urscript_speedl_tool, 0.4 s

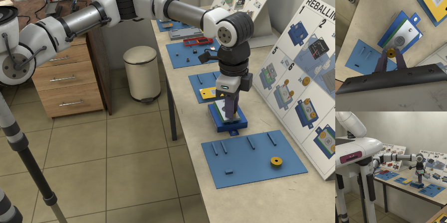R 123 515 650, 1 100 -1, 48 0 88, 23. Base. Camera 574, -6 61 79, 100 9 0

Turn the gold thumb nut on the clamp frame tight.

speedl(in_tool([0.001, 0.000, 0.011, 0.01, 0.01, -1.64]), a=5)
rq_move(176)
set_base([0.000, 0.000, 0.000])
